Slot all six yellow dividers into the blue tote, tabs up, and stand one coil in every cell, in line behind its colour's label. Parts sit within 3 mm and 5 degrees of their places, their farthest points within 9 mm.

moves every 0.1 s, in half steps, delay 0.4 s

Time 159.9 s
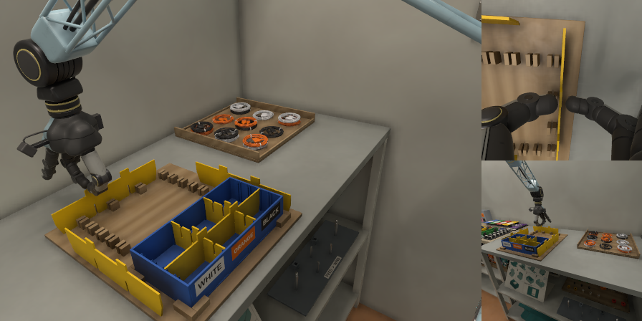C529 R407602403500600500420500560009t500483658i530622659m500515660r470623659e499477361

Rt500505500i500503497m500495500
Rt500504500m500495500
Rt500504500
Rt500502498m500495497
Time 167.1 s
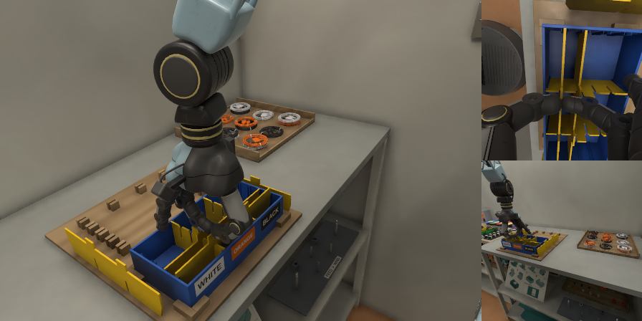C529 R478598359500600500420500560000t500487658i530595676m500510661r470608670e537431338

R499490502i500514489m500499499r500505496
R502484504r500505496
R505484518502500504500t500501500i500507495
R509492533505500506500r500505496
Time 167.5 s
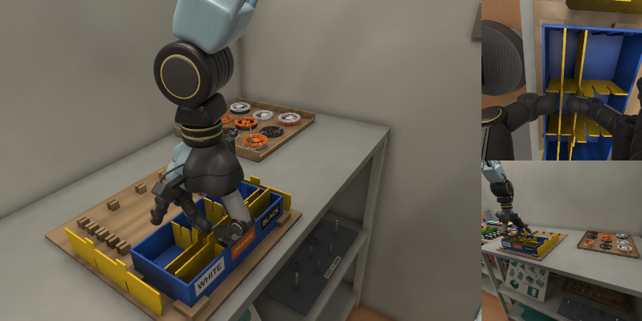C529 R478598359500600500420500560010t500482658i530613666m500516661r470616664e537431338

R511498547509500508500i500502499r500505495
R515504549509500508500
R510514538507500507500r500504496
R506526526504500505500
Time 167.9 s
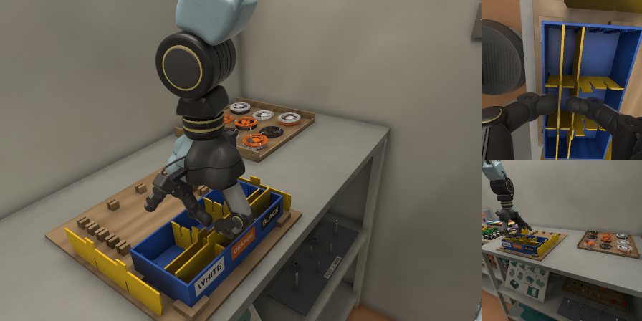C529 R479595363498600502420497559009t500483658i530624657m500515660r470621661e540429338

R502530511
R502526504i500502498
R501520498
R500520500t500499500r500505496
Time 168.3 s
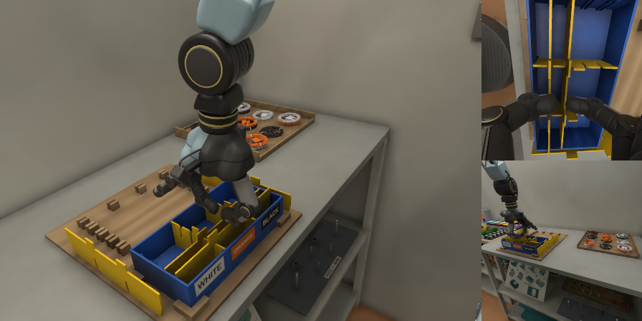C529 R480598370493600506420491559009t500483658i530623658m500515660r470621661e540430340

R500516500
R500510500t500498501
Rr500501499
Rt500497503
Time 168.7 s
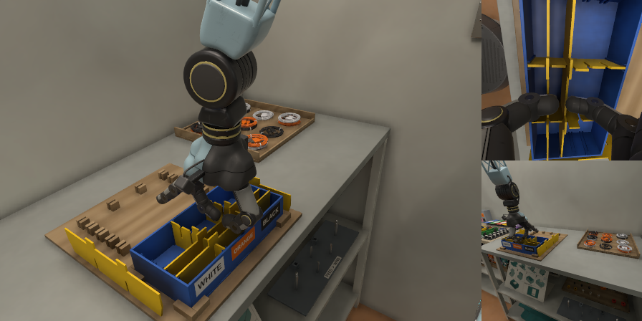C529 R481603371492600506420490559008t500484657i530623659m500515660r470622660e536432342

Rt500496503
Rt500496504
hold
R500504500t500495505
R500496500
R500482500t500495505
R502466501500502500500
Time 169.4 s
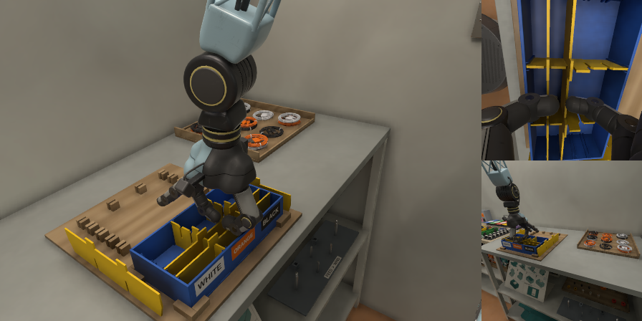C529 R481603371493600506420490559008t500484656i530623659m500515660r470625656e536433342

R500458507500508500500t500499500
R499464516498516499500t500502498
R496480524497526501500
R494490533497534501500t500502498
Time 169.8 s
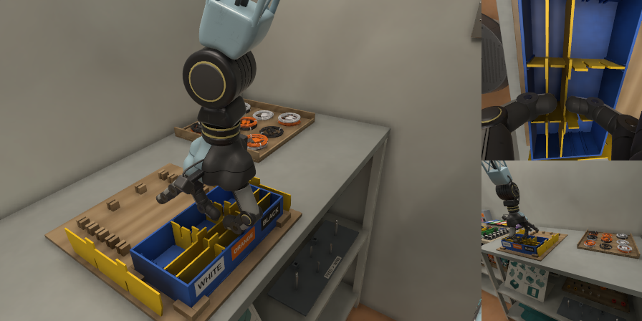C529 R481600371493600506420490559012t500480660i530623659m500515660r470625656e539431341

R495496538497540501500t500502499
R494500540497542498500
R493500541498540499500
R494500540497540501500
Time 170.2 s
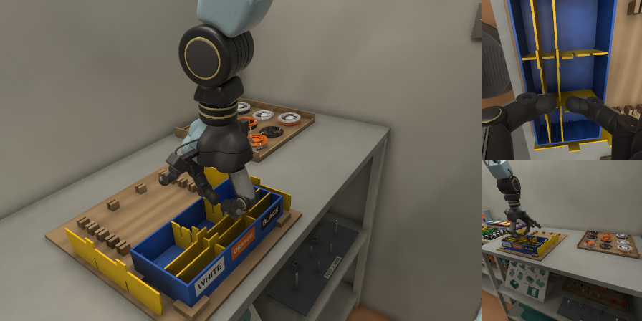C529 R480594376493600506431491572010t500481659i530623659m500515660r470625656e541429340

R494500540497540501500
R494500540497540501500
R493500539497540501500
R495500538498542499500
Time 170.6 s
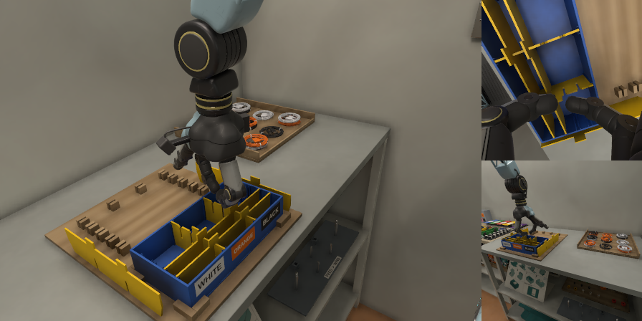C529 R479594384496600505455493589009t500483658i530623659m500515660r470625656e538431341

R496500541498542499500
R494500540497540501500
R494500540497540501500
R496500541497540501500
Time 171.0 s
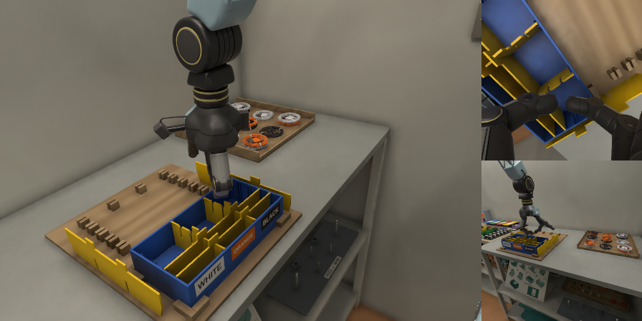C529 R478594392497600504482496598009t500483658i530623659m500515660r470625656e534434343

R494500540498540499500
R495500538498540499500
R495500538497540501500
R494500540497540501500
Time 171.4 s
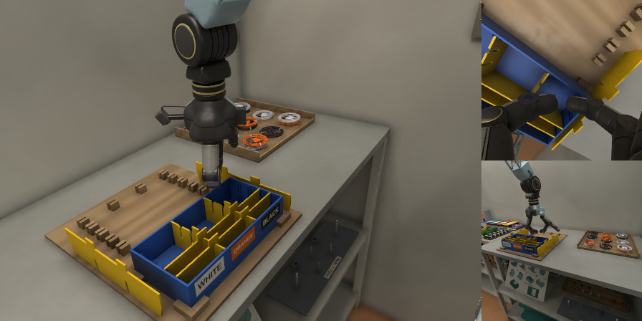C529 R476594400498600503511498599009t500483658i530623659m500515660r470625656e530437345

R496500541497540501500
R495500538498538499500
R497500529500532500500
R497500522500522500500
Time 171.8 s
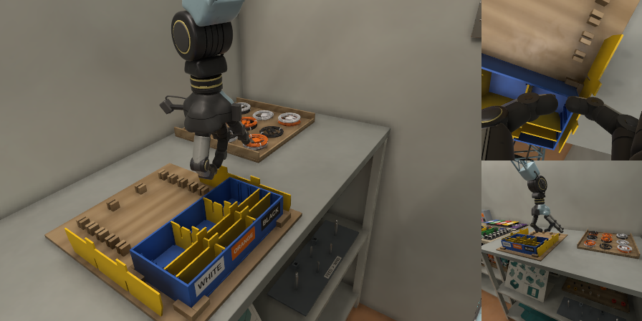C529 R476594407499600501539499592009t500483658i530623659m500515660r470625656e527440347

R498500513500514500500
hold
hold
hold
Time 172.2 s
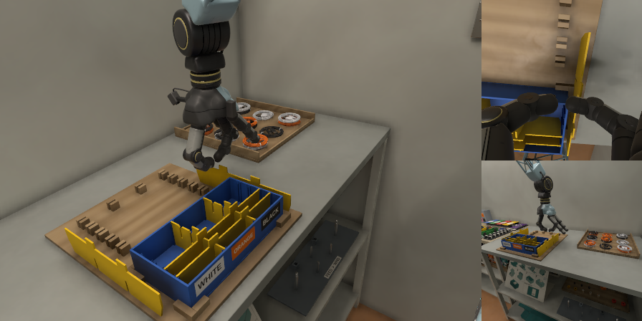C529 R474595414500600500559500581009t500483658i530623659m500515660r470625656e523443348

R505502503
R510504510500498500500
R521510519
R524514524499496502500
R522518520
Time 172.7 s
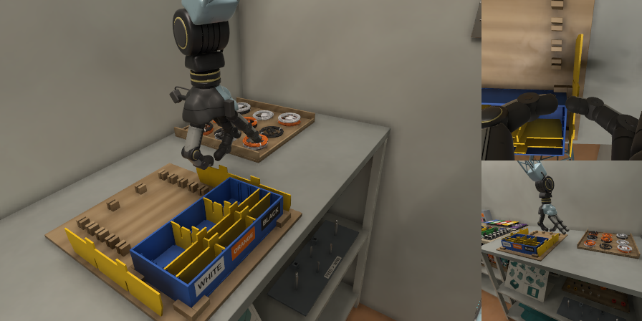C529 R474595415500600500561500579009t500483658i530623659m500515660r470625656e523443348

R512520514
R505520503
R500518500
R500512500
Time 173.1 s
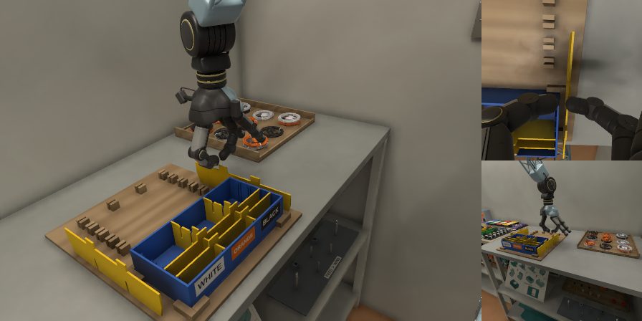C529 R478597418499600500559501581009t500483658i530623659m500515660r470625656e524444352

R500508500
hold
hold
Rt500502499i500502498m500499500
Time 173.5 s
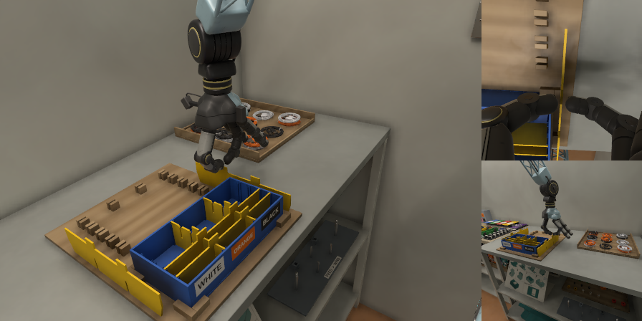C529 R479601419499600499559501581009t500483658i530623659m500515660r470625656e523446354

Rt500505499m500495500
Rt500505500
Rt500504500m500495500
Rt500504500m500495500
Rt500504500
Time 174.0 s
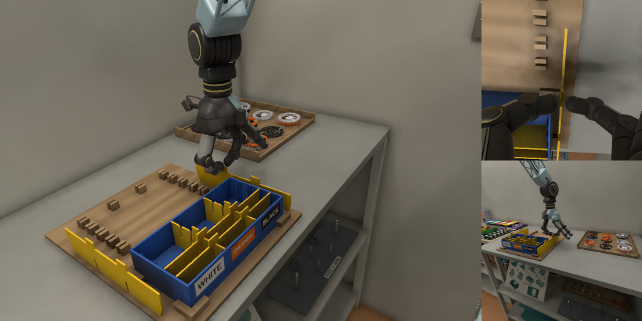C529 R479601419499600499559501581008t500483658i530623659m500515660r470625656e523446354

Rt500501499i500502498m500497499r500499501
Rt500503498i500500499m500494497r500496503
Rt500502498i500499500m500495497r500496504
Rt500503498m500495497r500496504
